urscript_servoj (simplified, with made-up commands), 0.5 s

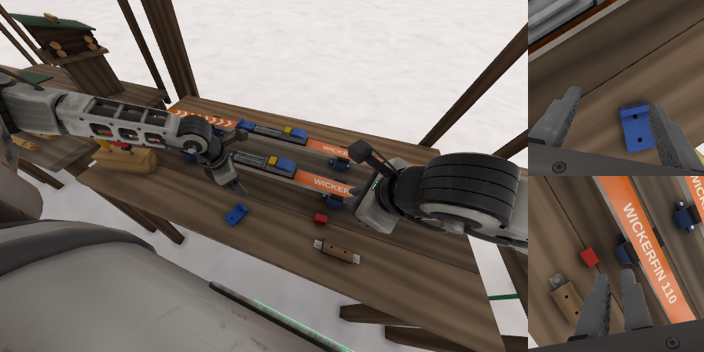R joints 65 39 -74 137 -130 91 11, 371 -69 192, 45 22 -87, 88 -25 39, 13. L joints 86 70 -111 127 -112 52 20, 367 219 95, 23 -25 -94, -69 -73 2, 68. Torso joints 473. Base. Head 23 52. Camera 110 29 519, 57 24 -78, 39 -92 0
right: servoj([1.1388, 0.6868, -1.2848, 2.3833, -2.2751, 1.5857, 0.1963])
right: rq_move(225)
left: servoj([1.5006, 1.2211, -1.9423, 2.2185, -1.9618, 0.9103, 0.3462])
left: rq_move(98)
set_torso([0.473])
set_base([0.000, 0.000, 0.0000])
set_head([0.3995, 0.8989])

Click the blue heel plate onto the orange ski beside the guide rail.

right: servoj([1.1421, 0.6860, -1.2817, 2.3840, -2.2700, 1.5885, 0.1966])
left: servoj([1.3530, 1.2077, -2.0121, 2.4276, -2.4770, 1.0422, 1.1145])
set_torso([0.471])
set_base([0.000, 0.000, -0.0001])
